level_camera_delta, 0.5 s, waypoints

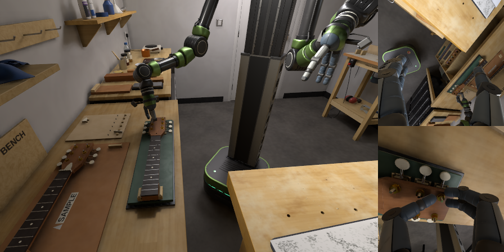R -203 505 817, -6 99 12, -45 -14 88, 14, tips 0 -17 131, 12 14 131, -12 14 131. L 397 208 573, -24 96 -17, -78 -29 -56, 126, tips 0 75 145, 12 -74 147, -12 -74 147. Base. Camera 557, -1 56 83, 100 2 0

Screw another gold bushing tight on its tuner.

R504501496500376500498t500502499i500500500m500500500 B500500500
